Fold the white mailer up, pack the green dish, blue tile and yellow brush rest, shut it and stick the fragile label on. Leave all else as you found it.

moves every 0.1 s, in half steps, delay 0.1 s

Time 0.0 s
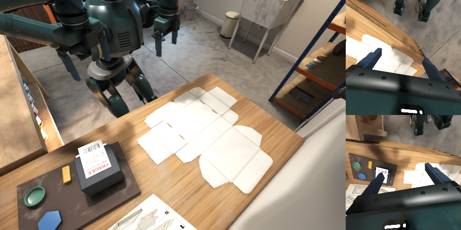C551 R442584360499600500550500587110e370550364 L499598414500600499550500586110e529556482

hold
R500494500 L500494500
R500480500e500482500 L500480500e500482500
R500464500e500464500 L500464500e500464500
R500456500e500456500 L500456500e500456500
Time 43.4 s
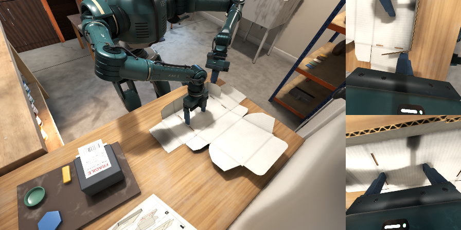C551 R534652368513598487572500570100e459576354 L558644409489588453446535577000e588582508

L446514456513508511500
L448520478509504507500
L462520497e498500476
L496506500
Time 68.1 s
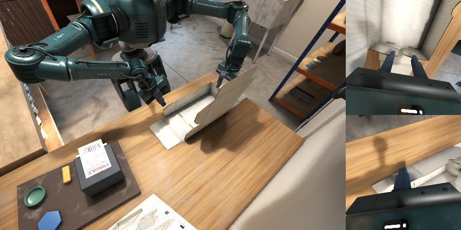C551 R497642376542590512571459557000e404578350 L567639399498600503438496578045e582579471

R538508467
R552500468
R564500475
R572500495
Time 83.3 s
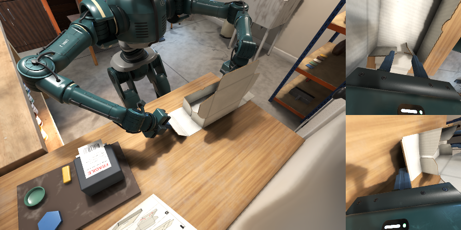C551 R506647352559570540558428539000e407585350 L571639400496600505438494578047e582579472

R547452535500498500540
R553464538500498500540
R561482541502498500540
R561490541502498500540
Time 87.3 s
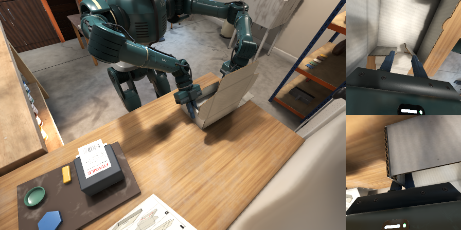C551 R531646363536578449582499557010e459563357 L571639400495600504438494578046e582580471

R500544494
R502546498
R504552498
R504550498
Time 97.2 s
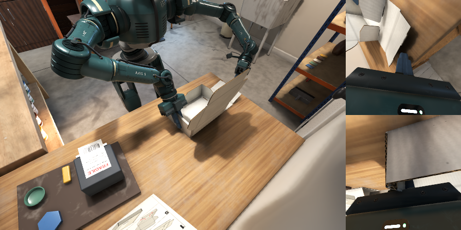C551 R516649351539580455576500565009e435570348 L586652418465571439535570562000e584597522

L449500458
L453490465500504500500
L456482471502510502530
L450470470502520502500
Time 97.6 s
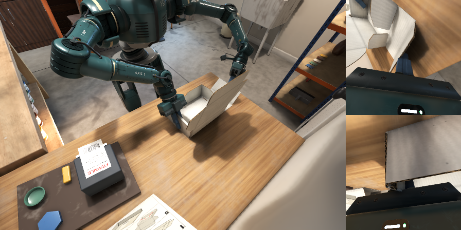C551 R515649351538581455576500565009e435570348 L578649410467570437535571561000e586596518

R504510500 L457456467500526500540
L457466465500532500540
L455484459500534500540
L454490455500530500540
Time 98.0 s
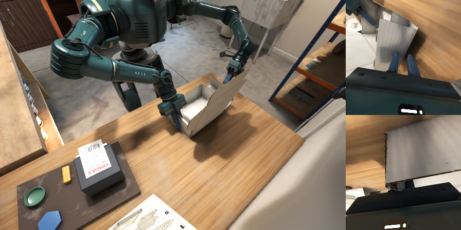C551 R516649351539580455576500565009e435570348 L568641403455571445545571554026e587596508

L454492455500522500520e499496436
L455492457508512493500e499482436
L457494463515506483500
L468500470514502475496
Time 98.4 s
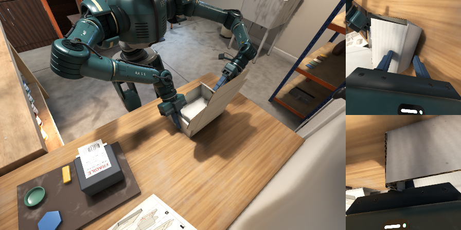C551 R516649351539580455576500565009e435570348 L558639394448572455555569547055e587595494

L478508476512498469495
L493514483507496465500
L499518486505498463496
L501520488503498466500
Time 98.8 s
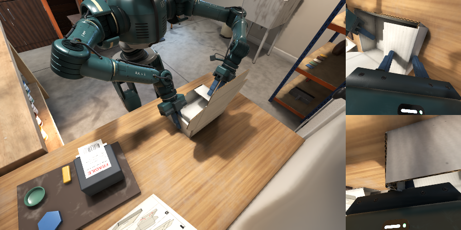C551 R516649351538581455576500564009e435570348 L553639389466586461568550553051e586588484

L501520490501496466495
L505524492499494466500
L507528491499494466492
L512532493499492464500
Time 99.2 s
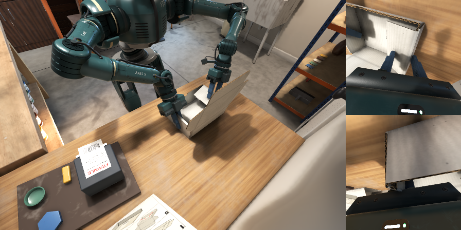C551 R516649351538581454577500564009e435570348 L554641388492592462577529557044e585582478

L511532491495492466490
L514526495491490467500
L514526495488492469490
L518526497488492471500
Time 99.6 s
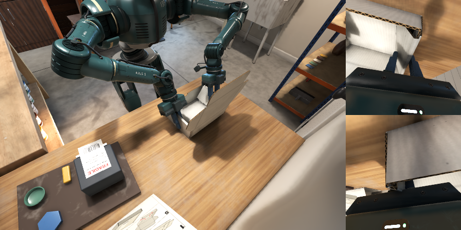C551 R516649351538581455577500564009e435570348 L557645387520590460578509561030e583580473

L514522499488492475490
L512514501491494485478
L512510503496498494500
L508512501498500498500
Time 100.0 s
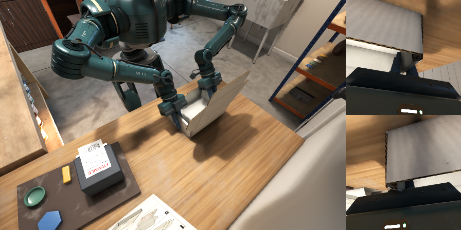C551 R516649351538581454577500564009e436570348 L560647387539580455576500565009e582582470

L510512503498500496500
L512512503
hold
hold
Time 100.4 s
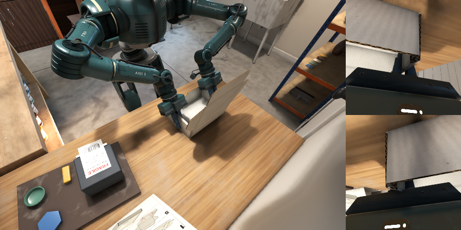C551 R516649351538580454577500564009e436570348 L560647388539579454576500564009e582582471

L510512501498498498506
L510514501
L510522501
L508530499500500500500
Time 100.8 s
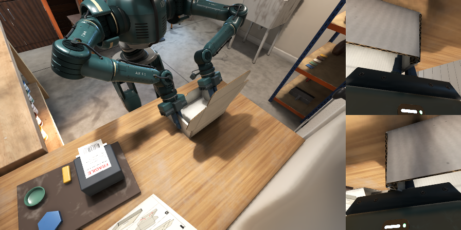C551 R516649351538581455577500564009e436570349 L560647387540578453576500565009e582582471

L506540500
L502542500502498502506
L502546498
L500550498
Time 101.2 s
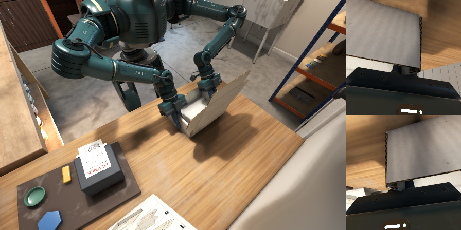C551 R516649351538581455577500564009e436570349 L560650387540579453576500565010e582583470

L502550498
L502548498498500500500
hold
hold
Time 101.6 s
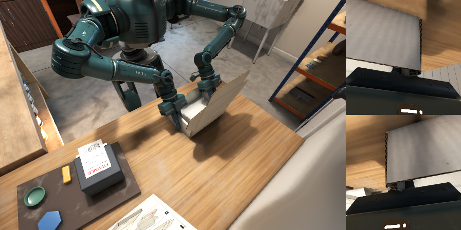C551 R516649351538581455577500564009e436571349 L560650387540579454576500565010e581584470

hold
L502544496
L502538496
L502530496
L502522496
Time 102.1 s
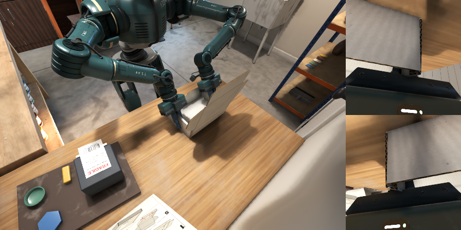C551 R516649351538581455577500564009e436571349 L560650387539580454576500565009e581584470

L502514496
hold
hold
R502510500496498496506
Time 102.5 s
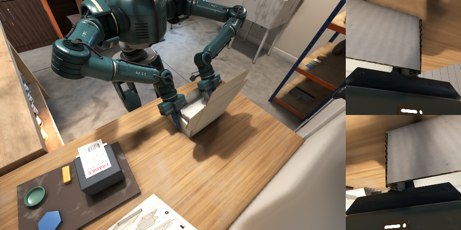C551 R516649351538580454577500564009e435571349 L560650387539580454576500565009e581584470

R502512500 L502514496
R504520500
R504530500
R504538498498496496506
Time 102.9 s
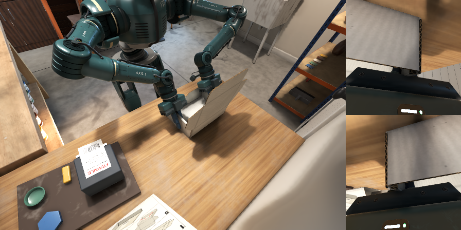C551 R516649351538580454577500564010e436571348 L560650387539580454576500565009e581583470

R504546498
R504548498
hold
hold
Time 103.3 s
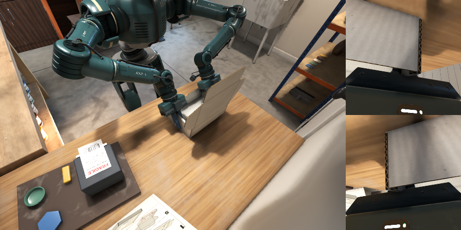C551 R516650351538580454577500564010e436571348 L560650388539580454576500565009e581584470

hold
R504546498
R504544498
R504538498
R504530498
R504522498
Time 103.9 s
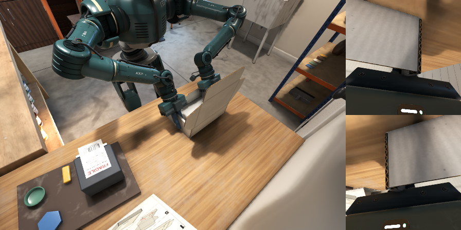C551 R516650351538581454577500564010e436571348 L560650388539580454576500565009e581584470

R504516498e500508498
R504514498
hold
R504514498496498494500
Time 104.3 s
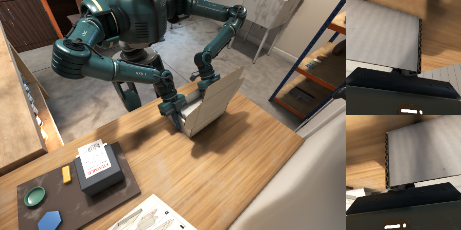C551 R516650351538581455577500564010e436570348 L560650388539580454576500565009e581583470

hold
hold
L502514496498500498519
hold
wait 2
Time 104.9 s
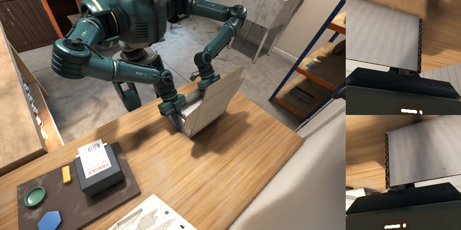C551 R516649351538581455577500564010e436570348 L560650387539580454576500565022e581583470

R504514498 L502514498
L500504500
L496490506
L491468513
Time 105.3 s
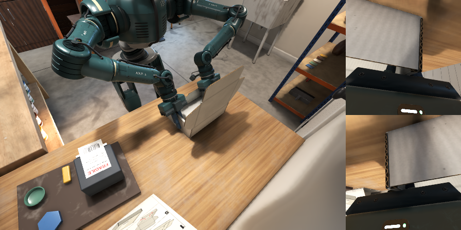C551 R516649351538581455576500564010e436570348 L559649387539579453576500564028e582583470

L487446519
L484436521
L486438523498500502495
L502458520493502513500
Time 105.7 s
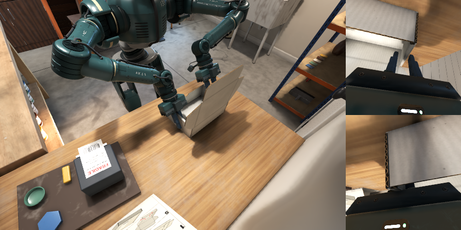C551 R516649351539581455576499565010e435570348 L556637392540579453576500565028e582577472

L515480517486502523493
L521488516482502529500
L521490516482504531496
L521488516482504529500
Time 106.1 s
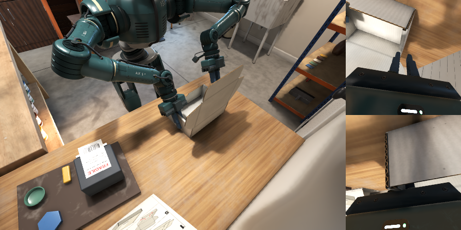C551 R516649351539581455576499565010e435570348 L559632396525579444575521562014e587577486

L523486516482504529496
L521486518482504529500
L523486516482504529497
L523486514484504529500
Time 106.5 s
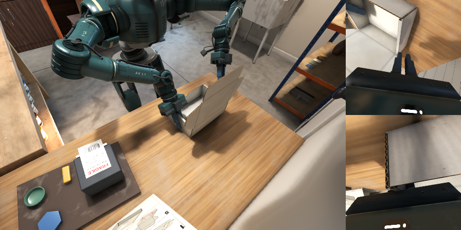C551 R516649351539581455576499565010e435570348 L564628401506574433570545555006e588580505

L525486510484504529495
L530484504482502529500
L536484495482502529500
L546486478482504529500
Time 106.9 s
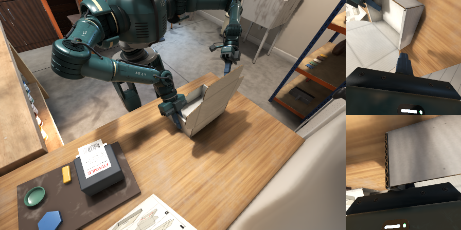C551 R516649351539581455576499565010e435570348 L570625403488564424558567547000e587582518

L555488462482504529500
L562488447480504530500
L559488437482504527500
L535490429486502523500
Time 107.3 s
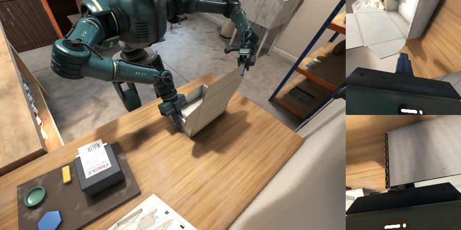C551 R516649351539581455576499565010e435570348 L583622394474548416542584535000e587589516

L506494423489502515500e503520430
L487498433494500506500e501506440
L476498454
L471502490
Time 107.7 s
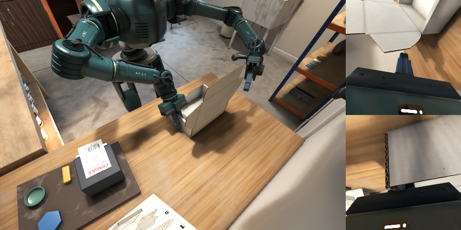C551 R516649351539581456576499565010e435570348 L583621379468540414534590529000e587594501

L468502523
L463502541500498498500
L457504541500496498500
L460504529502492496500
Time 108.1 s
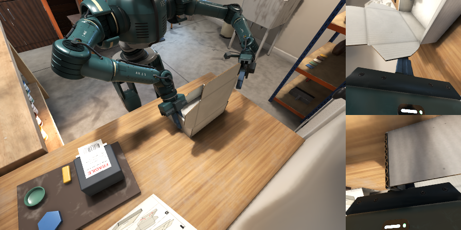C551 R516649351539580455576499566010e435571348 L575621384470540413535589529000e588592505

L467504515502490494500
L469504508499488492500
L470506506500490494500
L474502502502494496500
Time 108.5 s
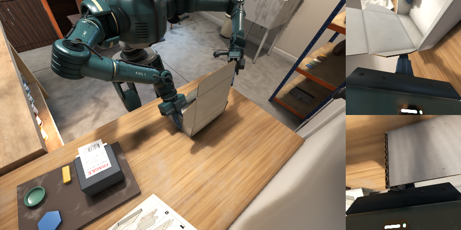C551 R517649352540580456575499566010e435571348 L568621388480541411537587531000e588583510

L479502494502496496500e501494492
L481502489500496496500e501514488
Re506516500 L481502489500496496500e502530494
Re508514499 L485502491500494496500e500538496
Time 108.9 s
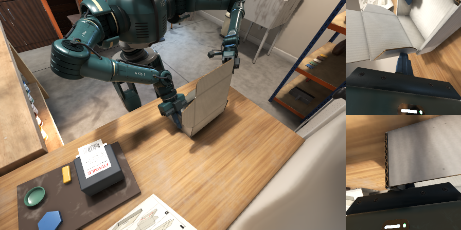C551 R516649352540580456575499566010e435571348 L564621387484541410539586532000e588579508

L487500491500494494500
L485500489500494494500
L480500475499490492500
L475500456499484486500
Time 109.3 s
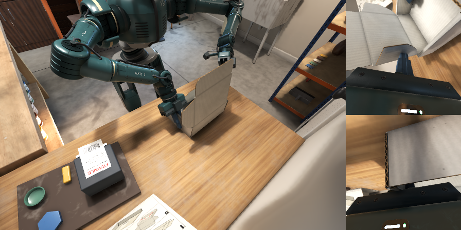C551 R516649351540580456575499566010e435571348 L561620385492541409541585534000e588586507

L479500439499482482500
L493502430499482484500
L505504437499488490500
L512506451
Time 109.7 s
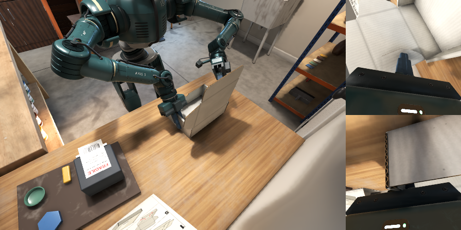C551 R516649351539580455577499564010e435571348 L557620373508540409546580539000e587595492

L507504483502500500500
L497502518502502502500
L500500550501508508500
L507502572501514516500
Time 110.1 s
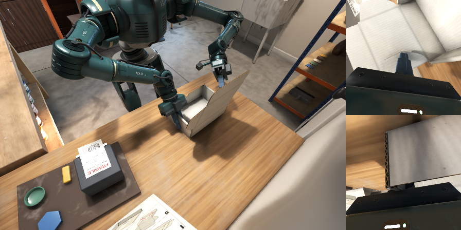C551 R516649351539580455577499564010e436570348 L557620373507540409546580539000e586595489

L521502567501516516500
L534504546501518516500
L539504533503518516500
L540500529507514508510
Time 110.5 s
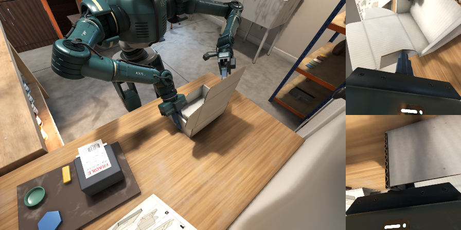C551 R516649351539580455576499565010e436570348 L563621386490541409541585534000e588589506

L536500527514508495507e497412514
L524502526519506485509e494424504
L506502524522504478500e494450500
L498502520524500474506
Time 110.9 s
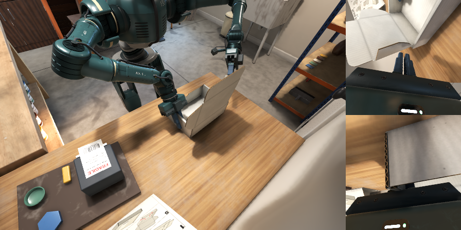C551 R516649351539580455576499565010e436570348 L569620392487551415548578540008e587572510

L498502520526498472500
L498500520524500474504
L500502520524500474500
L500502520524500472503
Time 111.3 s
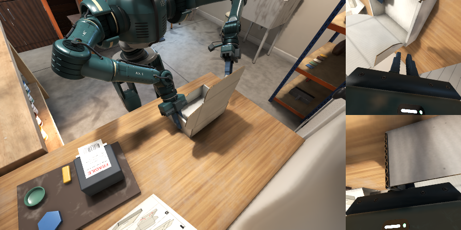C551 R516649351539580455576499565010e436570348 L568620397500567426562558553015e586566509

L498500520524500472500
L500498522524500474504
L500498522524500474500e488460475
L500498522524500472504e486458471
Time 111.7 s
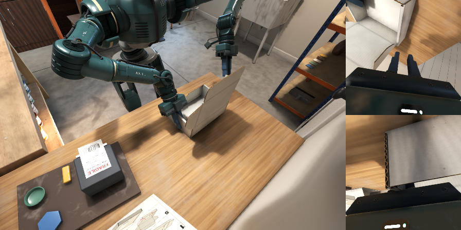C551 R516649351539580455576499565010e436570348 L568619402515578439572534561022e585559505

L500498522524500472500e483462467
L502498520522500474504
L502496520520500476500
L501496516517500483500
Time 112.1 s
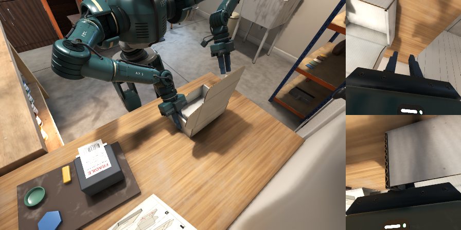C551 R516649351539580455576499565010e435571348 L568618407532582453576508565030e582551498

hold
hold
L500502498500500500500
L500502498
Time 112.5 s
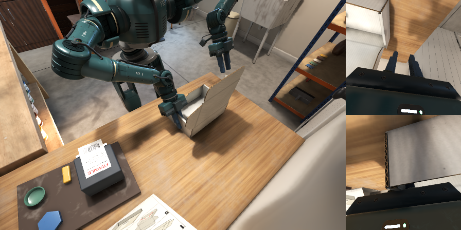C551 R516649351539580455576499565010e435571348 L568618409536583457576500565030e580548496

hold
hold
R500516496496500496519
hold
hold
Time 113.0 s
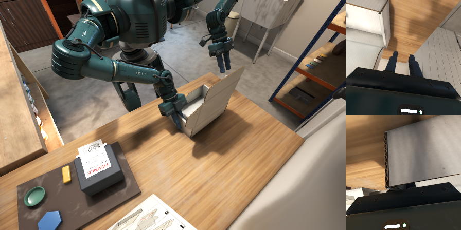C551 R517649351540580455576499565017e435571348 L567618409536583457576500565030e580548495

hold
R496514496
R492500501
R486482507
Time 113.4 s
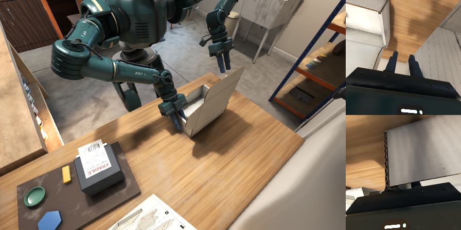C551 R517649351540580455576499565029e435571348 L568618409536583457576500565030e580548496

R483450515e480472504
R480426522e472456506
R481436519
R487456513
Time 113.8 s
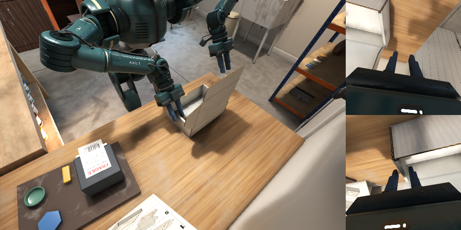C551 R513637355541579454576499565029e431565349 L568618409536583457576500565030e580548496

R494480506
R500494502
R500500500
hold
hold
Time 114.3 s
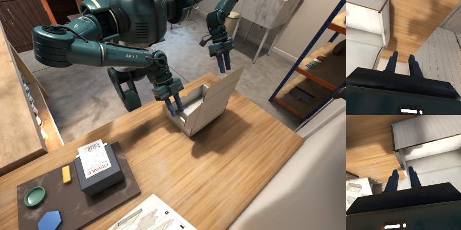C551 R511633356541579454576499565029e428562350 L568618408536583457576500565030e580548496

hold
R500500500
R498498500
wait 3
R502502502 B500499500
R504502506 L504500504 B500497500
